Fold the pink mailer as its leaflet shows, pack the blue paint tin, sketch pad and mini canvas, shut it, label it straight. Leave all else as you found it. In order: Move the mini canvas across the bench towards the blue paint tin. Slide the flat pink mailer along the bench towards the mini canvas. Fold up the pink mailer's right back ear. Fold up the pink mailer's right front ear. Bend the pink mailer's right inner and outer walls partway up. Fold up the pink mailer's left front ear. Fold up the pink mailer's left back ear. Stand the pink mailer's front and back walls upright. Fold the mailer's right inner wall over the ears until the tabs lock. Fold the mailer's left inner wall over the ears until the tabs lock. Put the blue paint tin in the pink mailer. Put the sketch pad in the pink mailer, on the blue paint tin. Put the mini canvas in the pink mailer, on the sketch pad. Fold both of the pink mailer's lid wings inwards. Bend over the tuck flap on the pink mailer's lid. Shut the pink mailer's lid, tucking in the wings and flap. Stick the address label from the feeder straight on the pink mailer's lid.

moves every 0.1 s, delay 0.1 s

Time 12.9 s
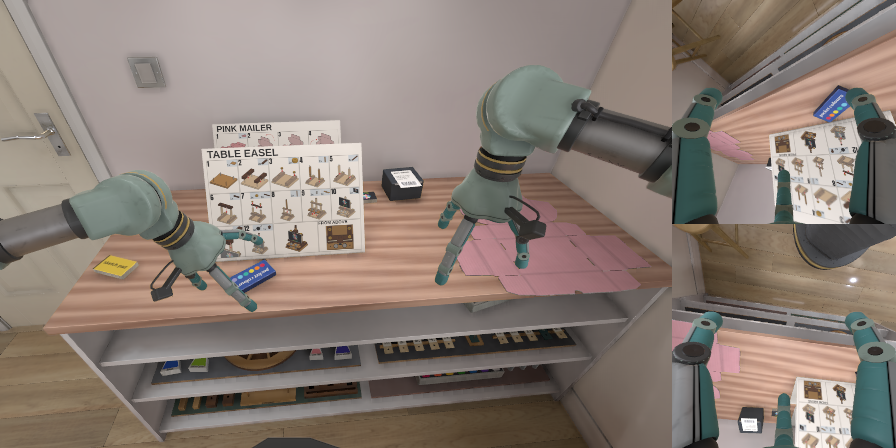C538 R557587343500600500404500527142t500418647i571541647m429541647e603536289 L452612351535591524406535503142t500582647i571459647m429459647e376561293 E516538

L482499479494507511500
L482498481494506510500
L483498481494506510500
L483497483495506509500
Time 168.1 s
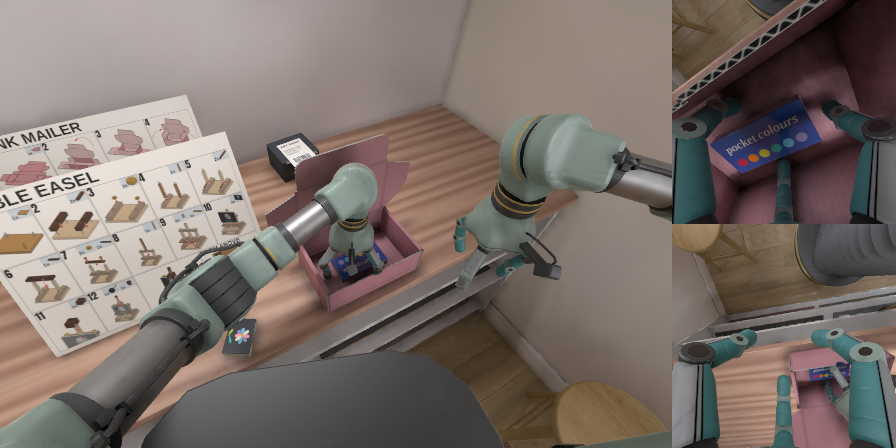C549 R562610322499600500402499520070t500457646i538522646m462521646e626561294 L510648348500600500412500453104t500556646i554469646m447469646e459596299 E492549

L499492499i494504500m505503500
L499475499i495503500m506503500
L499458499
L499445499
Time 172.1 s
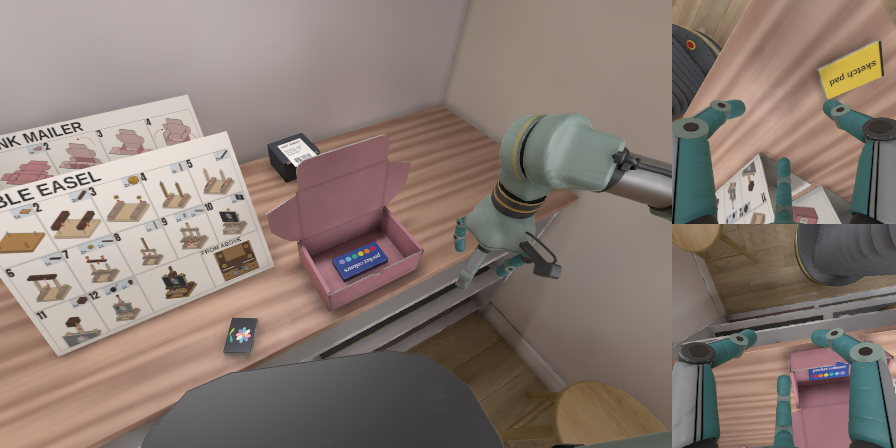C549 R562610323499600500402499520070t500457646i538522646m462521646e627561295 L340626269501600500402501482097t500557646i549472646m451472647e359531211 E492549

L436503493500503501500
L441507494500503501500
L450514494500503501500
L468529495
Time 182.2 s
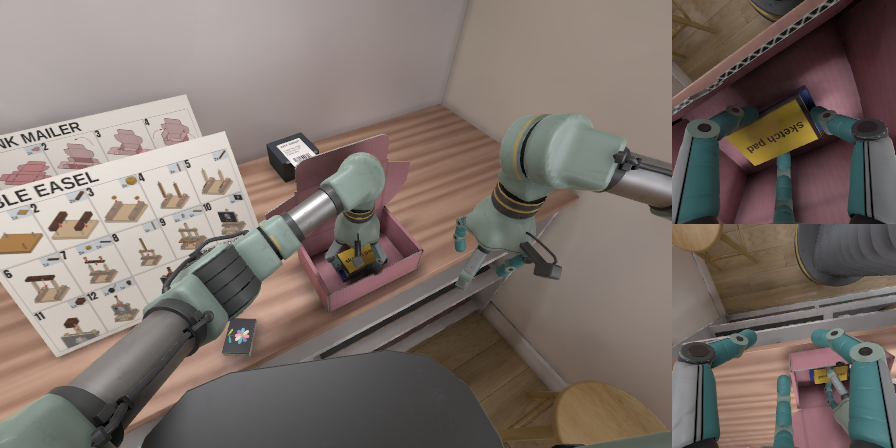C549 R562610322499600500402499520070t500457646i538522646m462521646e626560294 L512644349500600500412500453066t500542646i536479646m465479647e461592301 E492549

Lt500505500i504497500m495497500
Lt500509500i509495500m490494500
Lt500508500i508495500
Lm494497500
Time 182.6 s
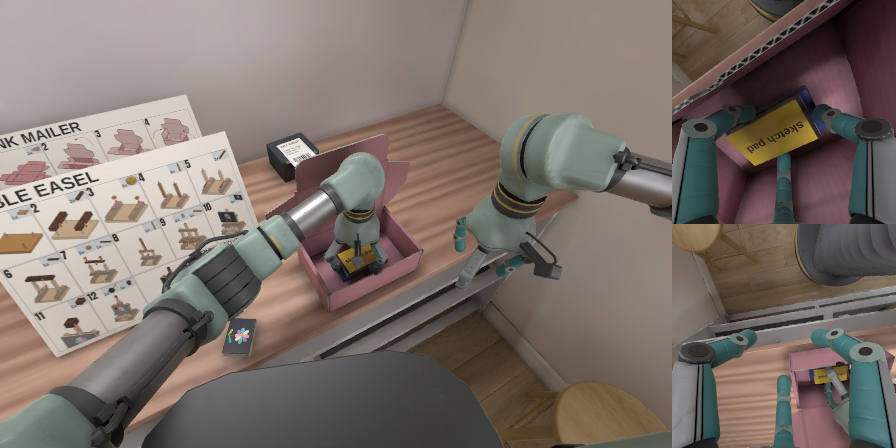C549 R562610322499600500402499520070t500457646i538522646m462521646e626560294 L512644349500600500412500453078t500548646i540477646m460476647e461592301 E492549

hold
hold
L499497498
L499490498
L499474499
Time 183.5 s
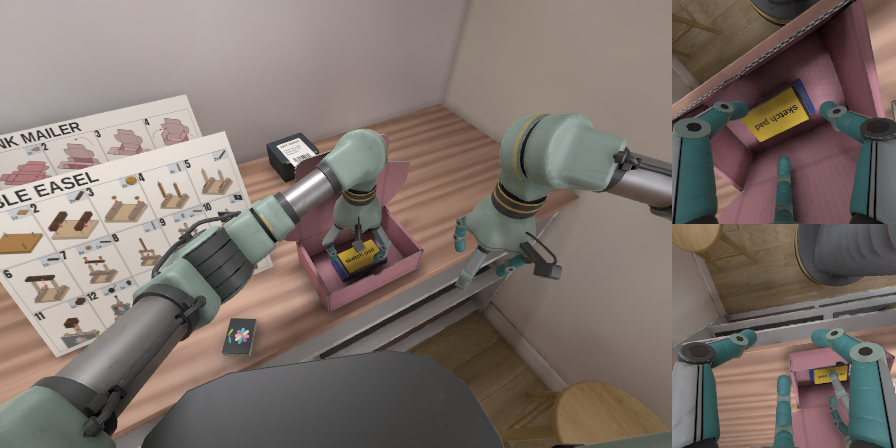C549 R562610322499600500402499520070t500457646i538522646m462521646e626560294 L512630349500600500412500452090t500553646i546473646m454474647e459587304 E492549

L468487476500484500500
L460497469499480500500
L458501467499479500500
L458501466499478500500
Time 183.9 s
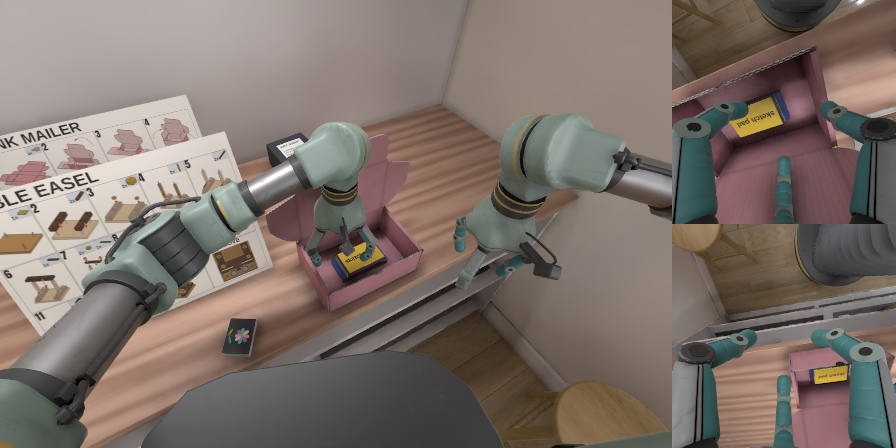C549 R562610322499600500402499520070t500457646i538522646m462521646e626561294 L502625341500600501423500436090t500553646i546473646m454474647e444582307 E492549

L458502467499478500500e449500491
L458501467499478500500e451499489
L458501468499478500500e452500486
L458501467500478500500
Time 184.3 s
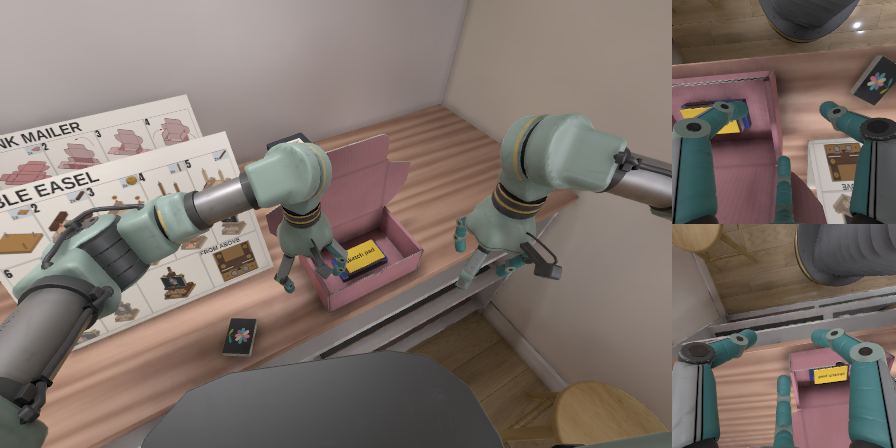C549 R562610322499600500402499520070t500457646i538522646m462521646e626561294 L487626330500600500443500418090t500553646i546473646m454474647e425581305 E492549

L458501467500478500500
L458501467500478500500
L458501468499478500500e456495478
L458501468499478500500e458497475
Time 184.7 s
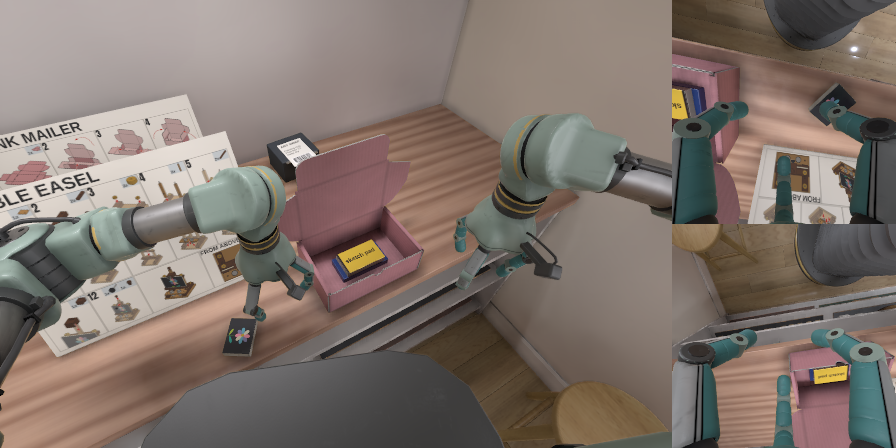C549 R562610322499600500402499520070t500457646i538522646m462521646e626561294 L472626318500600501468501405090t500553646i546473646m454474647e408579299 E492549

L460503469499479500500
L465509473499482500500
L473518479500486500500
L484532487
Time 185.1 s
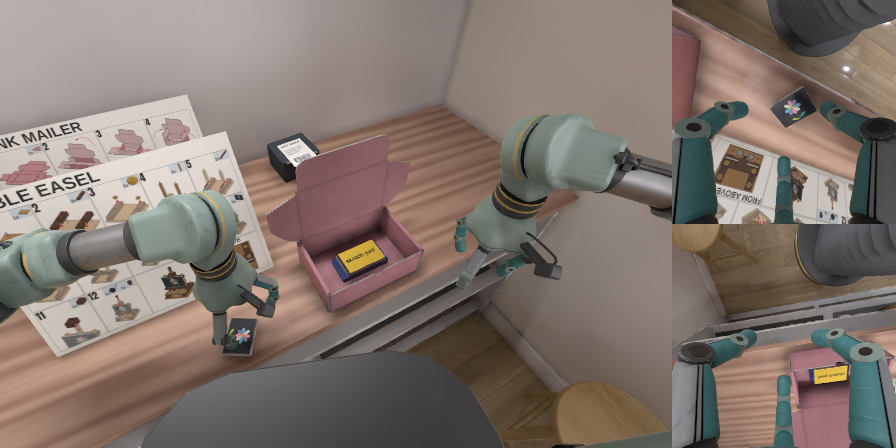C549 R562610322499600500402499520070t500457646i538522646m462521646e626561294 L459629308500600500493500400090t500553646i546473646m454474647e393578289 E492549

L493537494e499532481
L498527498e503526488
hold
L500501500500500500500
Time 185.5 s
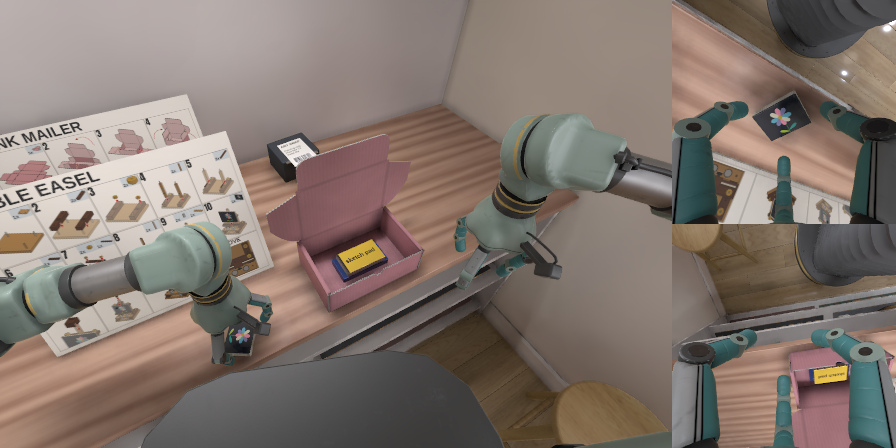C549 R562610322499600500402499520070t500457646i538522646m462521646e626561294 L456640306500600500497500400090t500553646i546473646m454474647e390587282 E492549

L500499499
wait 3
L499499499
L498499499
hold
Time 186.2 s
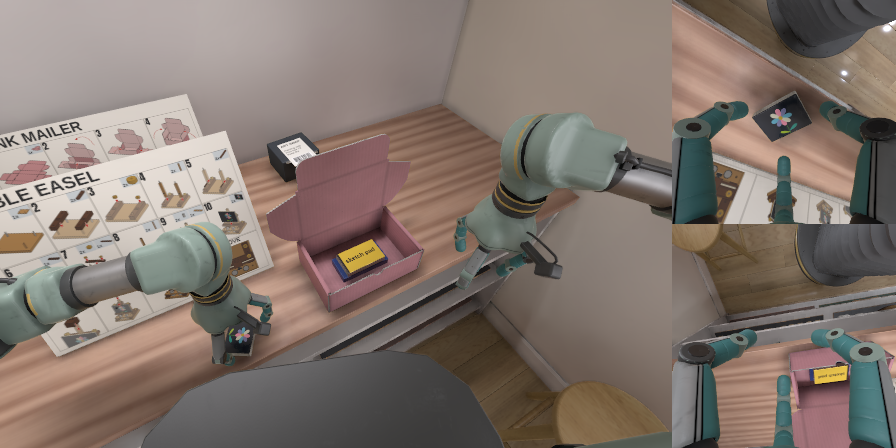C549 R562610322499600500402499520070t500457646i538522646m462521646e626561294 L456640306500600500497500400090t500553646i546473646m454474647e390587282 E492549

hold
hold
L497508499t500495500i495503500m504502500
L496516498
L496519498t500495500m504502500
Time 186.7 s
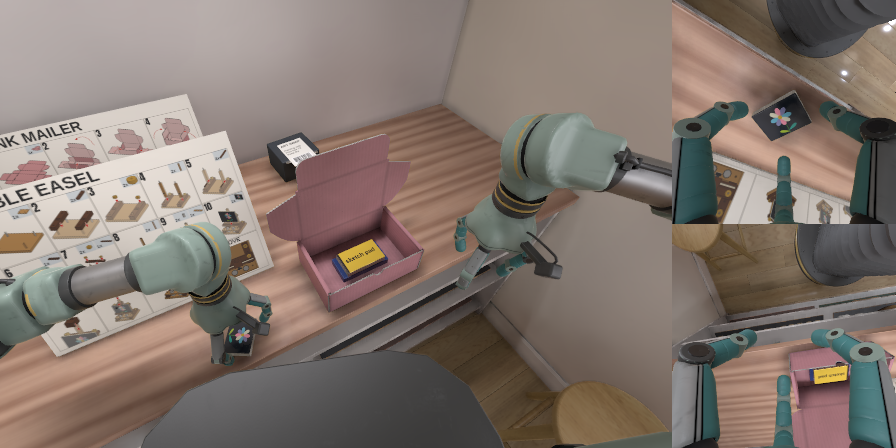C549 R562610322499600500402499520070t500457646i538522646m462521646e626561294 L455640306500600500497500400089t500552646i545474646m455474647e390588281 E492549

L498514498t500495500i496503500m504503500
L499510499t500495500i496503500m504503500
L499509499t500495500i496503500m504503500
L500506499t500495500i496502500m504502500
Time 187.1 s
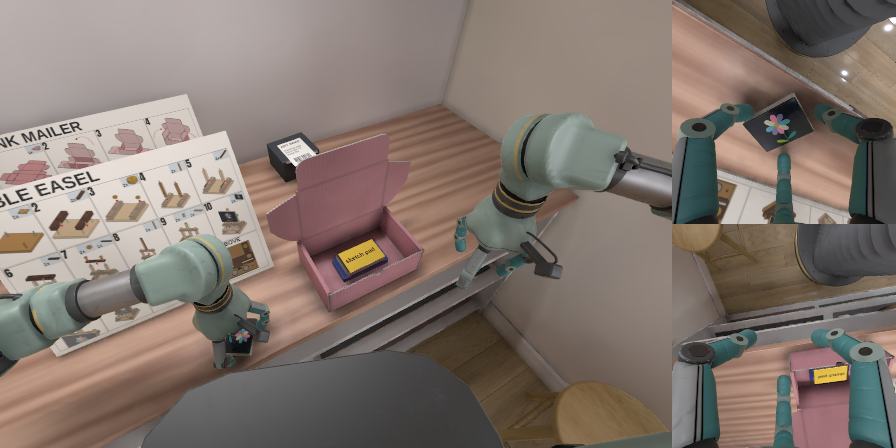C549 R562610322499600500402499520070t500457646i538522646m462521646e626561294 L454647306500600500497500400076t500546646i540477646m459477647e390592278 E492549

Lt500495500i496502500m505502500
Lt500495500i496502500m505502500
Lt500495500i496502500m505502500
Lt500495500i496502500m504503500
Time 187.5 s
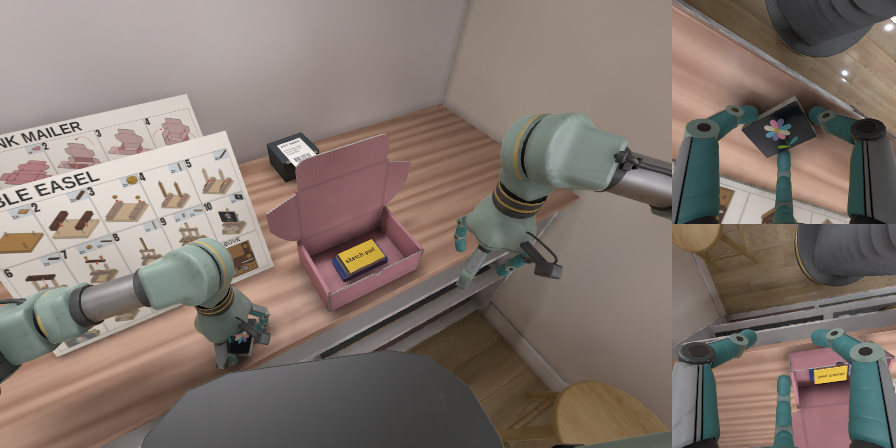C549 R562610322499600500402499520070t500457646i538522646m462521646e626561294 L454648306500600500497500400065t500540647i536480646m464479647e390593277 E492549

Lt500495500i496502500m504503500
Lt500499500i499500500m501501500
Lt500495499i493504498m507504498
Lt500490497i486508496m514508496
Lt500486496i482511494m518510494
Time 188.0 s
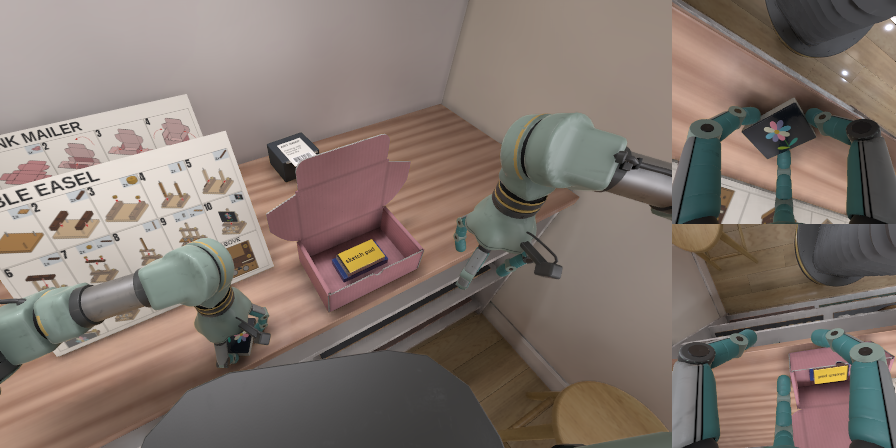C549 R562610322499600500402499520070t500457646i538522646m462521646e626561294 L454648306500600500497500400059t500536647i533481647m467481647e390593277 E492549

Li483510495
hold
L499496499
L499492499m517508495
L499481499
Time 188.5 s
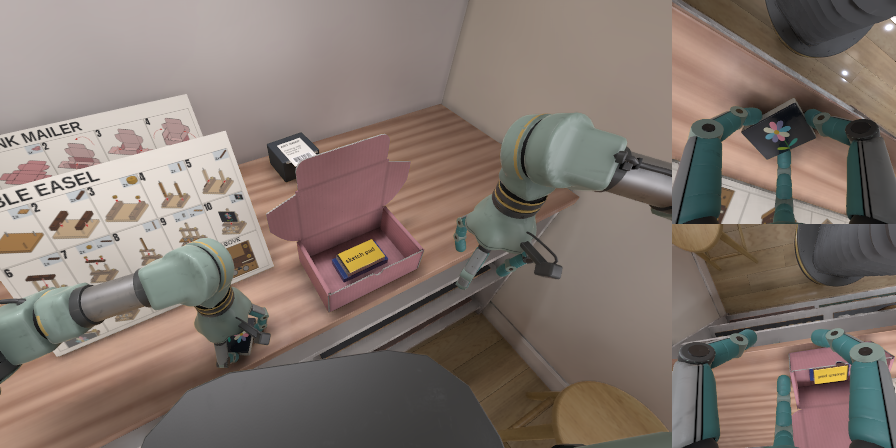C549 R562610322499600500402499520070t500457646i538522646m462521646e626561294 L454648306500600500497500400056t500535646i532482646m468482646e390593277 E492549

L500471499e498481511
L500463500e497475514
L500463499e498474514
L500474499
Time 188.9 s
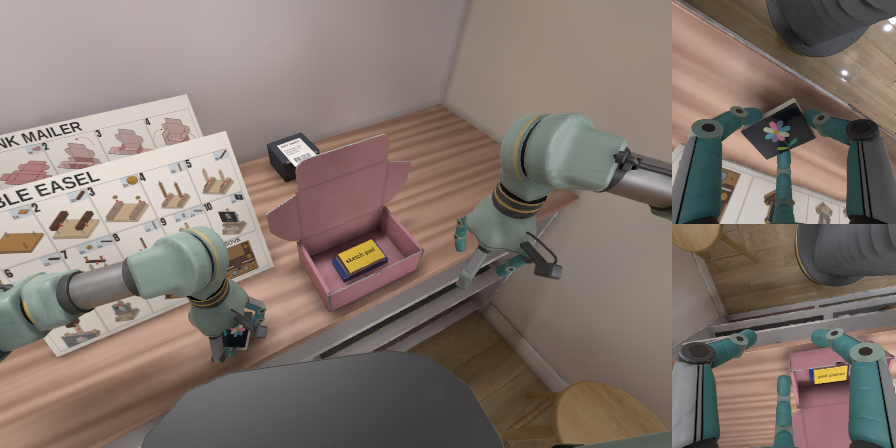C549 R562610322499600500402499520070t500457646i538522646m462521646e626561294 L454640306500600500497500400056t500534646i532482646m469482646e389587280 E492549

hold
hold
L499499499
hold
L502497501500501500500
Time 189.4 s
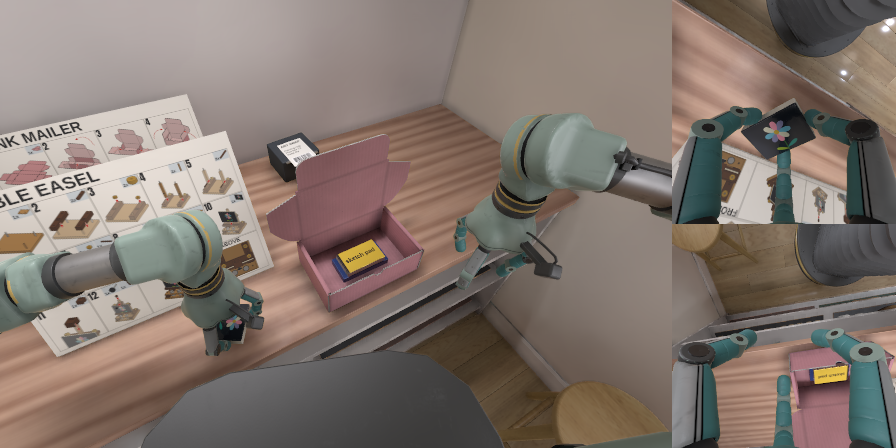C549 R562610322499600500402499520070t500457646i538522646m462521646e626561294 L454634306500600500497500400056t500534646i532482646m469482646e388582283 E492549

L515489510500507500500
L530480522500515500500
L541477530500520500500e541489538
L544480532500522500500e546493535
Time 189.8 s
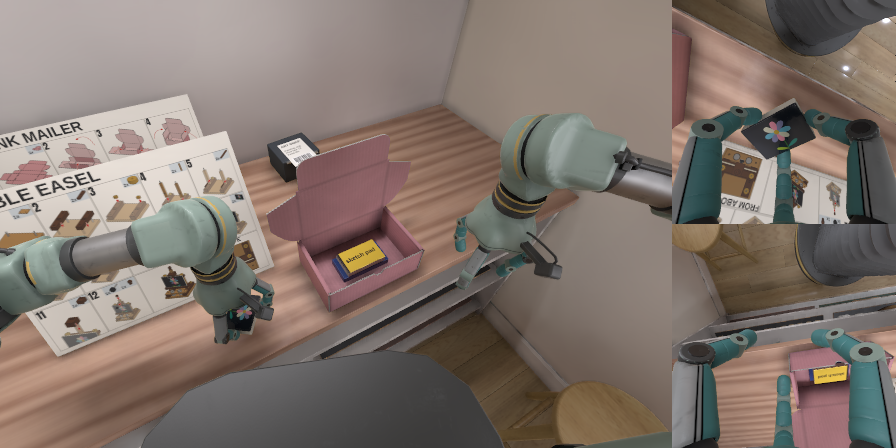C549 R562610322499600500402499520070t500457646i538522646m462521646e627561295 L461630311500600500486500401056t500534646i532482646m469482646e393580288 E492549

L545488531501522500500e547501529
L544493532501523500500e548503525
L543497531501522500500e550507521
L543497531500522500500e551509517
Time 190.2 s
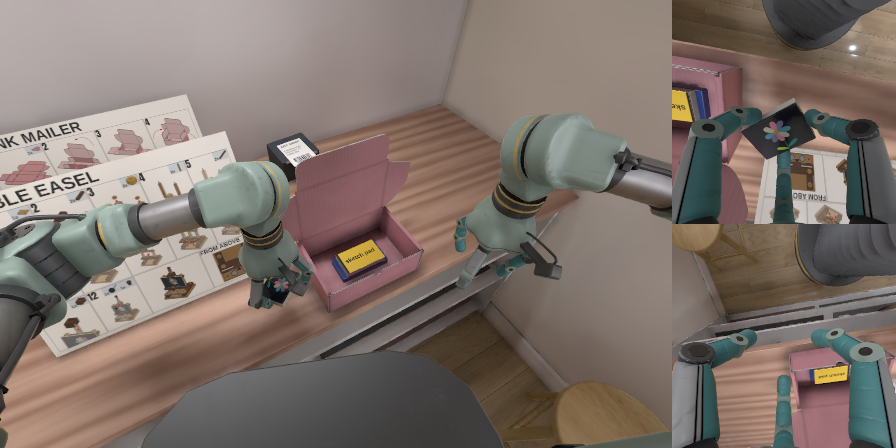C549 R562610322499600500402499520070t500457646i538522646m462521646e626561294 L477626322499600500459499409056t500534646i532482646m469482646e409579299 E492549

L543498531500522499500e552509514
L543499531500522499500t500488496i483508494m517508494e553508511
L543498531501522499500e555506509
L543498531502522500500e558505507
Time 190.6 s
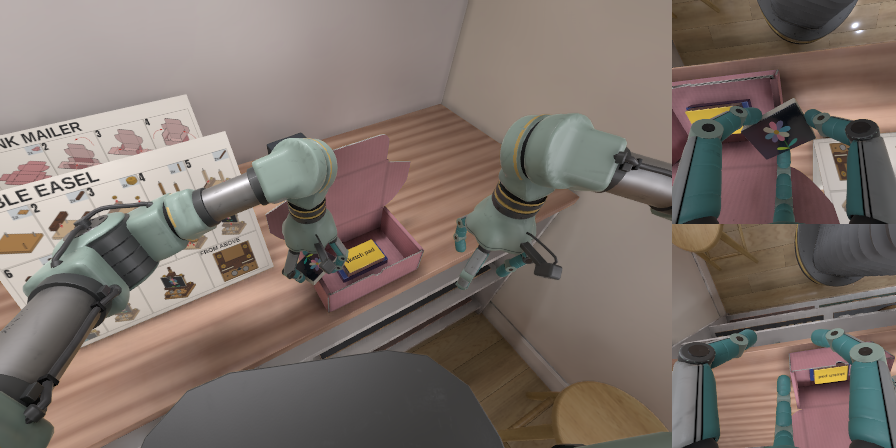C549 R562610322499600500402499520070t500457646i538522646m462521646e626561294 L493626334500600499436499423056t500534646i532482646m469482646e428581305 E492549

L543498531501522500500e561504504
L541499530501522500500
L535506525501519499500
L526517519501514499500
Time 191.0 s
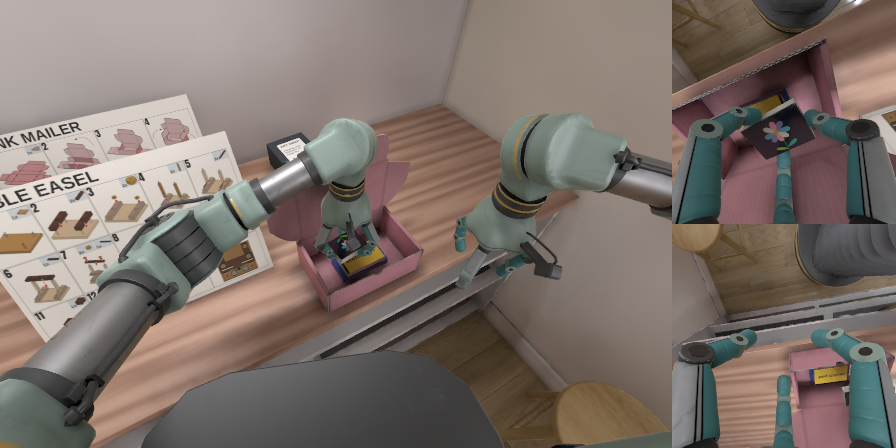C549 R562610322499600500402499520070t500457646i538522646m462521646e626560294 L508625346500600499417499444056t500534646i532482646m469481646e449581307 E492549

L514528510501508500500
L505534504
L499529500
L498520499
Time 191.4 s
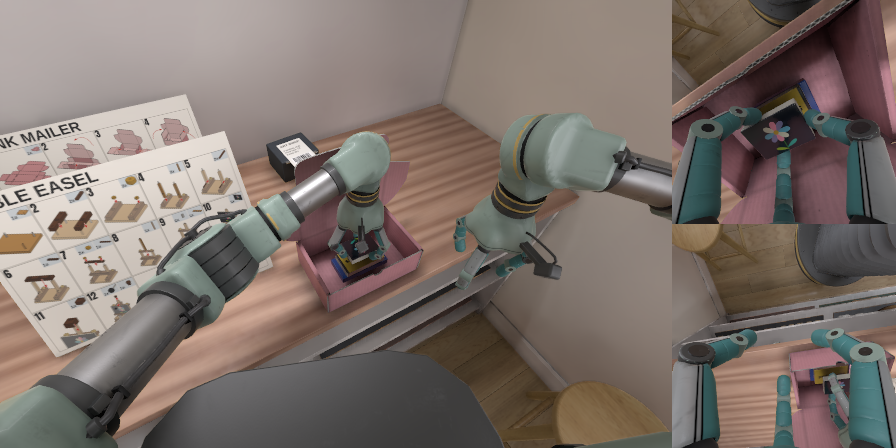C549 R562610322499600500402499520070t500457646i538522646m462521646e626560294 L513636350499600499412499453056t500534646i532482646m469481646e461586305 E492549

hold
L499502498
hold
hold
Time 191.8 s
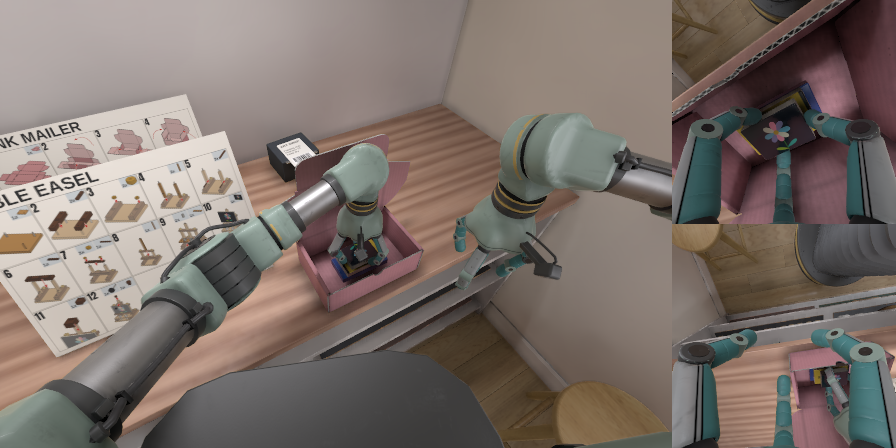C549 R562610322499600500402499520070t500457646i538522646m462521646e626560294 L514640350500600500412499453056t500534646i532482646m469481646e461589303 E492549

hold
hold
hold
Lt500489497i482508495m517507495
L498498498
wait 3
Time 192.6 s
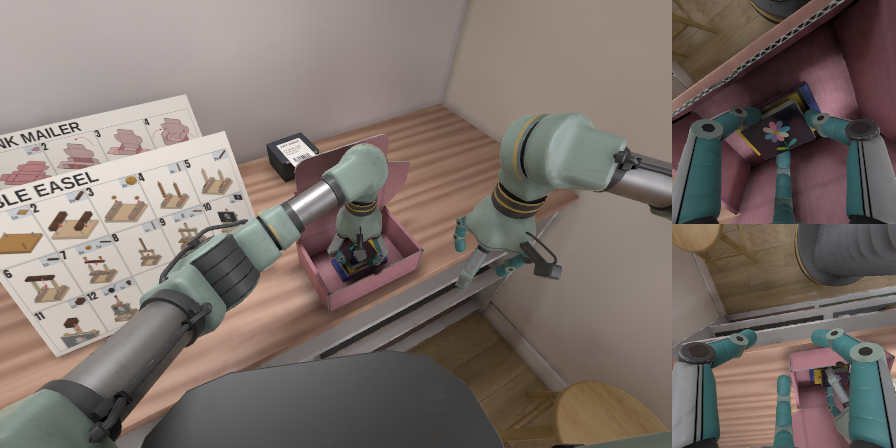C549 R562610322499600500402499520070t500457646i538522646m462521646e626560294 L513640350500600500412499452056t500534646i532481646m469481646e461589303 E492549

Lt500492498i486506496m513506496
Lt500497499i495502499m505502499
Lt500501500i501500500m499500500
Lt500502500i502499500m498499500
Lt500503500i503499500m498498500
Lt500504500i503498500m497498500
Lt500512500i509495500m491495500
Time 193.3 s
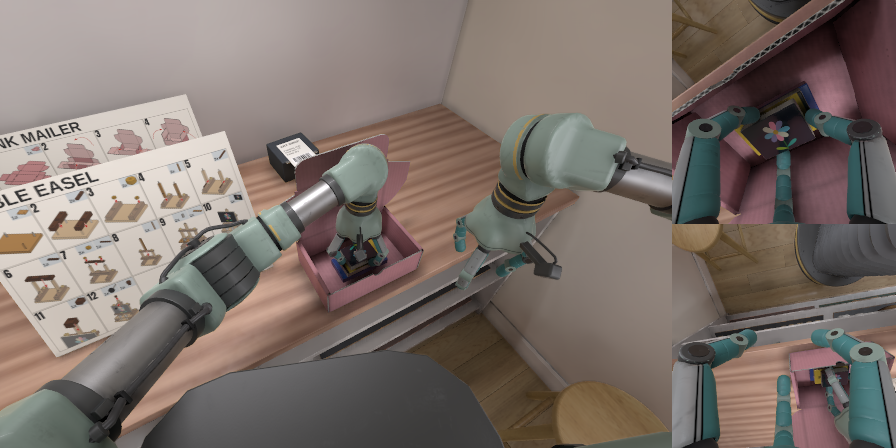C549 R562610322499600500402499520070t500457646i538522646m462521646e626560294 L513640350500600500412499452061t500536646i535480646m467480647e461589303 E492549

Li506496500m492496500
Li505497500
hold
hold
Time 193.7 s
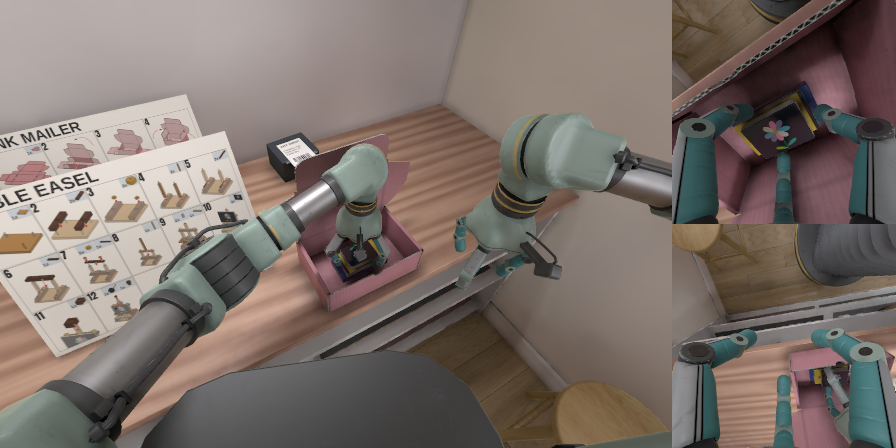C549 R562610322499600500402499520070t500457646i538522646m462521646e626560294 L513640350500600500412499452079t500547646i541476646m459476647e461589303 E492549

L499496499m499500500
L499491499
L499475499
L498460497
L489455491500502499500
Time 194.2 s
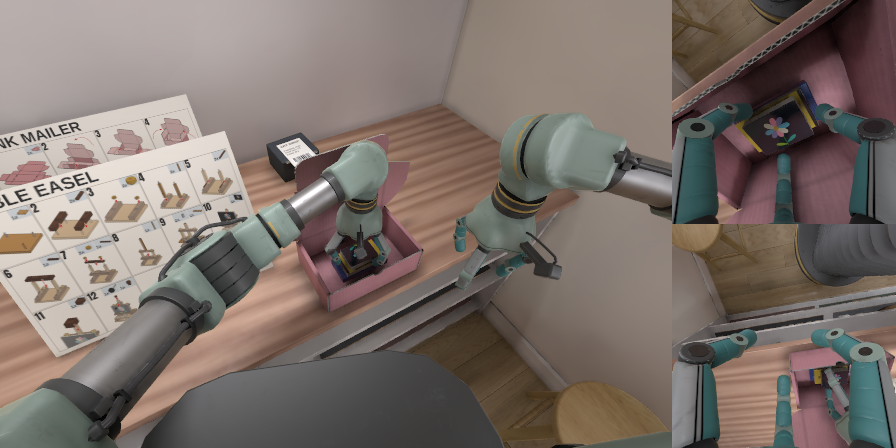C549 R562610322499600500402499520070t500457646i538522646m462521646e626560294 L513637350500600500412499452081t500548646i542476646m458476647e460587304 E492549

L477461484500504500500
L461473475500506500500
L451481467500508500500e441497501
L446486463499509500500e436498496
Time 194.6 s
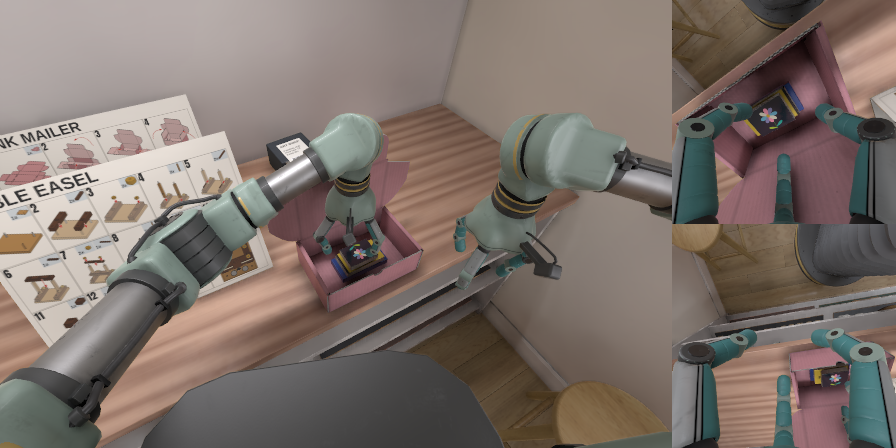C549 R562610322499600500402499520070t500457646i538522646m462521646e625560294 L507623346500600501410500456081t500548646i542476646m458475647e449581308 E492549

L445487461499510500500e437497492
L445487462499510500500e438491490
L445487462499510500500e437484488
L445487463499510500500
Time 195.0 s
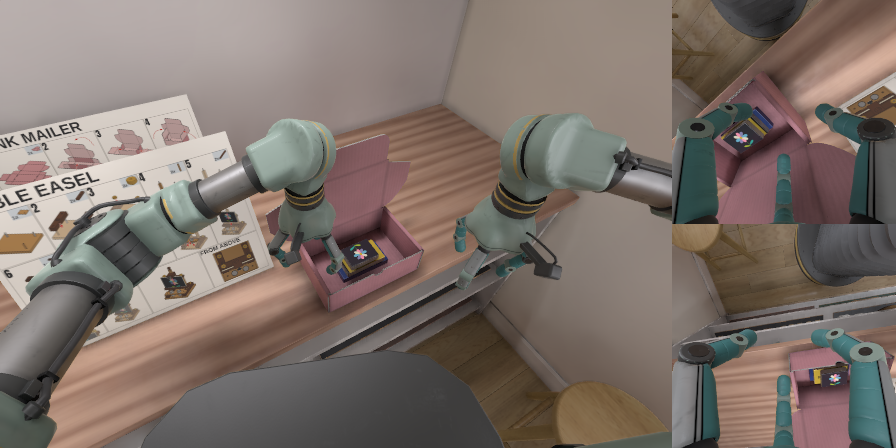C549 R562610322499600500402499520070t500457646i538522646m462521646e626561294 L488618333500600501406501467081t500548646i542476646m458476647e426580305 E492549

L445487463499510500500
L445487462499510500500
L446487462499509500500e447490471
L446487462499509500500e448492466
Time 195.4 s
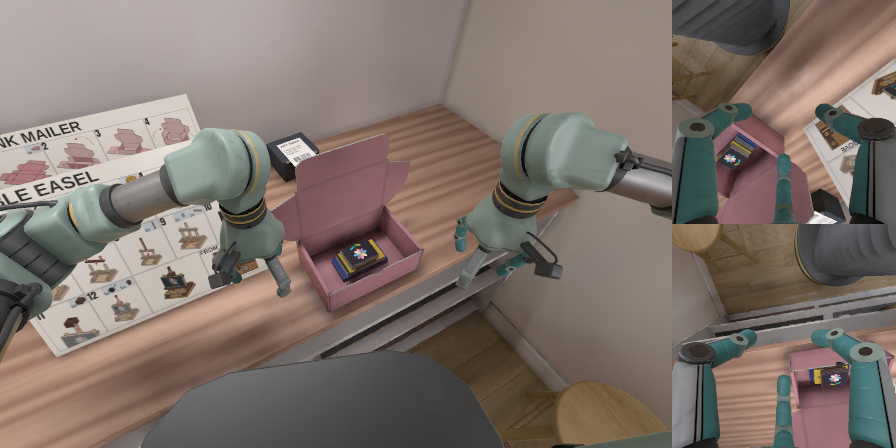C549 R562610322499600500402499520070t500457646i538522646m462521646e626560294 L468614320500600501402501479081t500548646i542476646m458476647e404573298 E492549

L449488465499509501500e452493465
L464491475e467496474
Le485498488
L496498497500501500500
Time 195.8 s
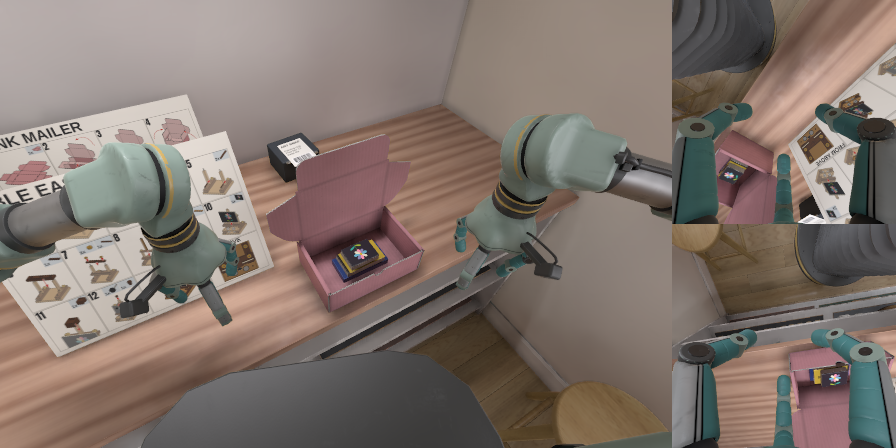C549 R562610322499600500402499520070t500457646i538522646m462521646e627561294 L451610308500600501401500489081t500548646i542476646m458476647e387571287 E492549

L500499500
hold
hold
B498494506
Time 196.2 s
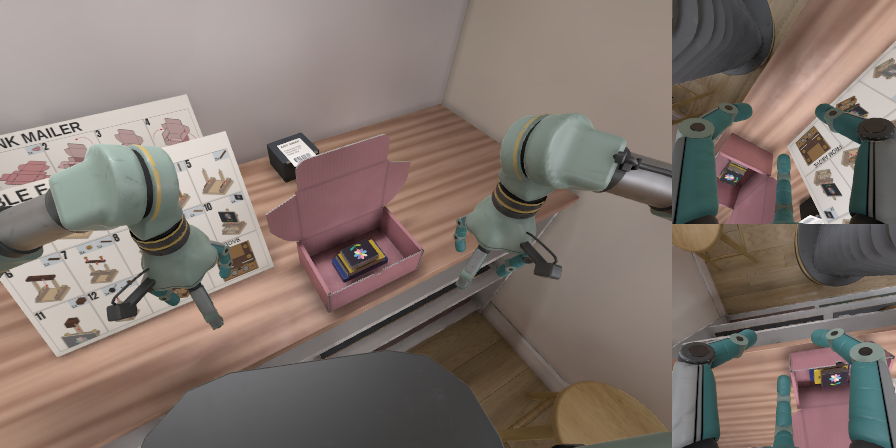C549 R562610322499600500402499520070t500457646i538522646m462521646e626561294 L450610307500600500401500490081t500548646i542476646m458476647e386571286 E492549

B496483515
B493469526
B491457535
B488448543
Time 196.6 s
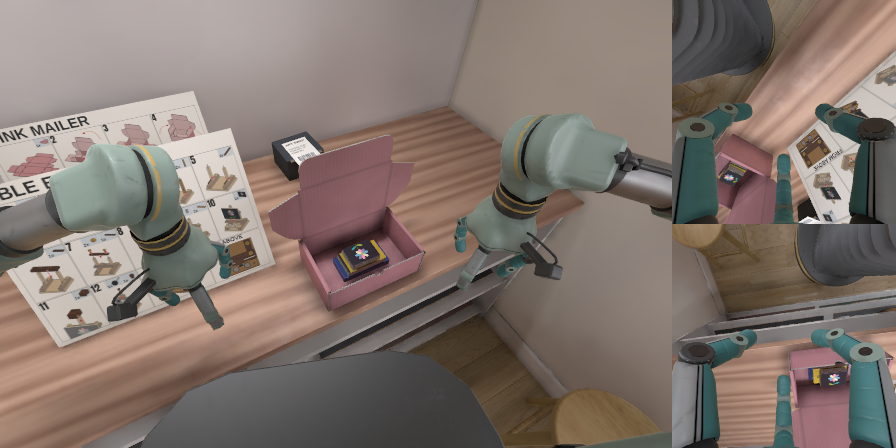C549 R563609322500600500402500520070t500457646i538522646m462521646e629561294 L451610307501600500401501490081t500548646i542476646m458476647e389571286 E492549

B487441549
B487437553
B488437554
B488439552
